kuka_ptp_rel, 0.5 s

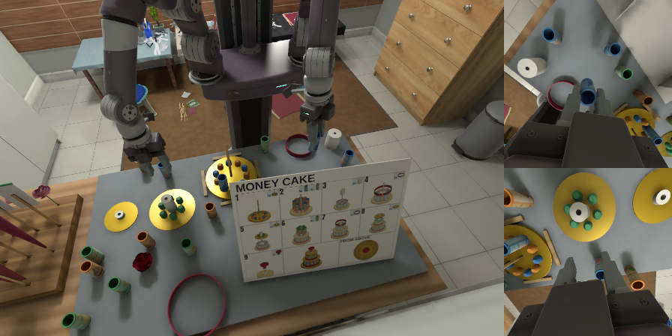R joints 35 20 27 97 11 35 -41, 392 -388 134, 8 8 -99, -5 -100 -8, 44. L joints -19 15 16 112 -15 32 66, 421 96 184, 15 10 -98, 57 -82 0, 26. Torso joints 662. Base. Camera 885 -193 725, -58 11 -81, 22 97 -3

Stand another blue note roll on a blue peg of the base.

R: PTP_REL {A1 18.20, A2 -2.30, A3 3.55, A4 -0.31, A5 5.09, A6 1.94, A7 -58.72}
L: PTP_REL {A1 -22.09, A2 5.58, A3 -1.00, A4 -8.47, A5 -0.08, A6 6.52, A7 15.31}
L: GRIP(24.0)
